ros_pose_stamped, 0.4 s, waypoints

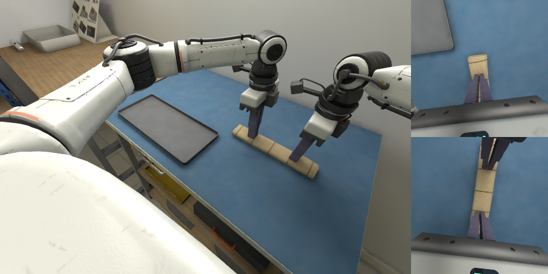R 540 24 832, 1 8 -100, 100 -7 0, 4. L 552 164 832, -1 -7 -100, 100 -6 0, 5. Base. Camera 134 48 1230, 56 41 -72, 60 -80 0
right_pose: {position: {x: 0.5403, y: 0.0240, z: 0.8322}, orientation: {x: -0.731, y: -0.681, z: -0.028, w: 0.025}}
right_gripper: {position: 0.0045}
left_pose: {position: {x: 0.5516, y: 0.1644, z: 0.8320}, orientation: {x: 0.729, y: 0.684, z: -0.026, w: 0.024}}
left_gripper: {position: 0.0054}
base: {forward: 0.0000, left: 0.0000, turn_left: 0.000}

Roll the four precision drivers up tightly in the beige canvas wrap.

right_pose: {position: {x: 0.5788, y: 0.0196, z: 0.8434}, orientation: {x: -0.731, y: -0.682, z: -0.028, w: 0.025}}
right_gripper: {position: 0.0073}
left_pose: {position: {x: 0.5931, y: 0.1613, z: 0.8348}, orientation: {x: 0.729, y: 0.683, z: -0.026, w: 0.024}}
left_gripper: {position: 0.0077}
